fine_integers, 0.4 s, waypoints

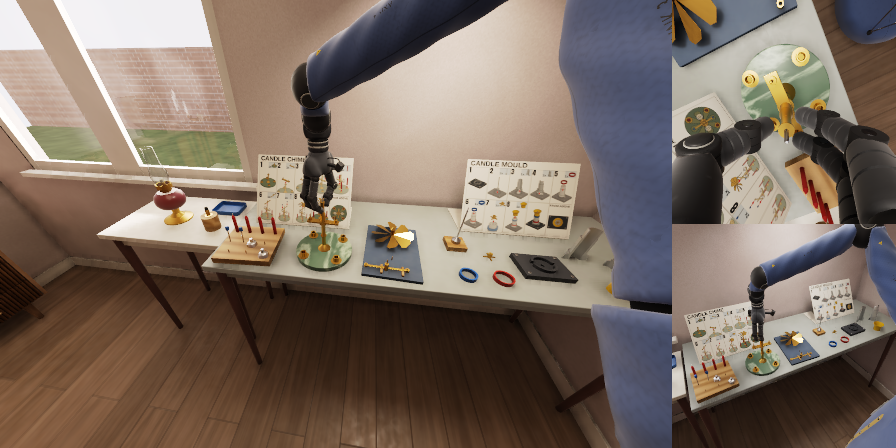R 794 -46 1007, 0 -1 -100, -69 72 -1, 21, tips 0 -23 177, 15 21 178, -15 21 178. Base. Head -7 34. Camera 144 -14 1374, 82 -10 -57, -12 -99 0
79373,-4630,100678,11741,-29058,133,2093,0,-2257,17658,1517,2100,17818,-1517,2072,17775,0,0,0,-1247,6001

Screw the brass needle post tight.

79039,-4173,100695,22681,-21748,49,2090,0,-2265,17655,1517,2161,17825,-1517,2082,17770,-4,-1,-3,-1239,5998
